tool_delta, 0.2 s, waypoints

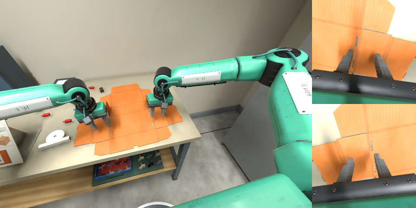R 8 470 423, -11 99 -1, -96 -11 -27, 45. L -252 470 350, 11 99 4, -95 11 -28, 48. Base. Camera 527, 0 69 73, 100 0 0

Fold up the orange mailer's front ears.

R547483506502501500505 L548517506498500500500 B500500500
